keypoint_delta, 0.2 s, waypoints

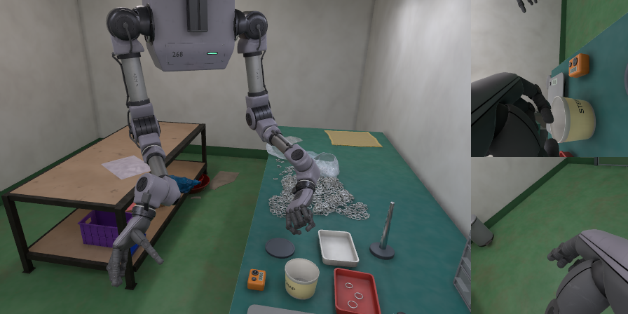R -244 575 642, 44 66 -61, -90 32 -30, 96, tips 15 -12 123, 26 105 124, 5 106 125, -16 106 122, -40 102 103. L 227 604 845, 32 75 -58, 80 12 59, 9, tips 15 -29 109, 22 -63 110, 5 -44 74, -11 -40 66, -27 -38 59. Base. Camera 723, 0 38 93, 100 -1 0

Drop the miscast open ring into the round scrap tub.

R500500499500499501500499501 L504497553513491499520495503t500500500i500500500m500500500r500500499l500500499
